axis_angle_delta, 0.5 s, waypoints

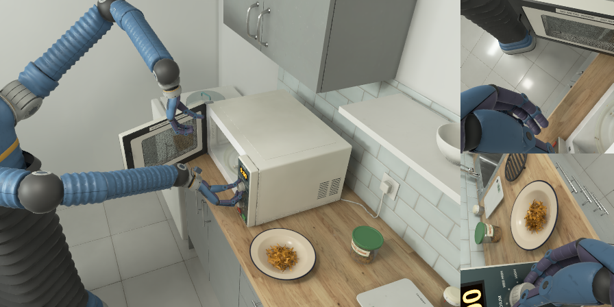R 925 331 1096, 71 70 0, 46 -47 -75, 29, tips 19 19 145, 23 63 142, 6 62 142, -10 58 137. L 726 386 1307, 59 45 -67, 53 40 74, 46, tips 14 -11 144, 23 -71 142, 6 -72 142, -10 -73 137. Camera 1308 -730 2054, -30 76 -58, 93 37 1

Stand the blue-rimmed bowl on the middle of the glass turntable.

right position: -1.0 -1.3 0.0; rotation: -0.60 0.02 -0.80 0.2; gripper: 3.3; thumb: 0.0 -0.2 0.0; index: 0.0 0.2 0.0; middle: 0.0 0.2 0.0; ring: 0.0 0.2 0.0
left position: 1.0 -0.8 -0.7; rotation: 0.20 -0.64 -0.74 0.8; gripper: 4.6; thumb: 0.0 0.0 0.0; index: 0.0 0.0 0.0; middle: 0.0 0.0 0.0; ring: 0.0 0.0 0.0
